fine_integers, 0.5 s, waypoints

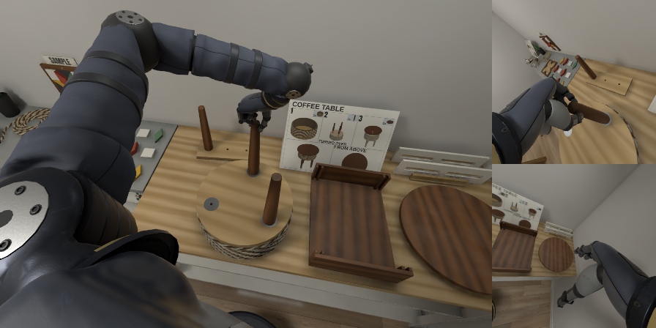R 443 -303 1450, 0 0 -100, 100 0 0, 96, tips 15 -12 123, 21 106 124, 4 106 125, -13 107 122, -28 104 102. L 542 338 1169, 0 0 -100, -2 -100 0, 11, tips 16 -28 124, 16 -63 126, 6 -44 71, -10 -40 63, -21 -40 58. Base. Head 37 52. Camera 111 46 1642, 49 37 -78, 60 -80 0
44263,-30298,145022,-22211,-22204,12,9600,1494,-1206,12306,2111,10565,12424,395,10633,12532,-1254,10669,12163,-2814,10436,10223,54197,33790,116878,-31404,266,17,1061,1595,-2800,12421,1611,-6344,12560,642,-4377,7130,-979,-4016,6338,-2091,-3968,5755,0,0,0,6480,9015

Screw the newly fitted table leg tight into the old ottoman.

44219,-30290,145040,-22215,-22208,6,9600,1492,-1200,12307,2113,10562,12425,393,10631,12533,-1256,10666,12164,-2815,10434,10224,54204,33855,116861,-27411,15419,-4,0,1704,-4958,11631,1903,-4148,11645,648,-4391,6640,-974,-4016,5875,-2115,-4080,5355,11,-2,-1,6466,9013
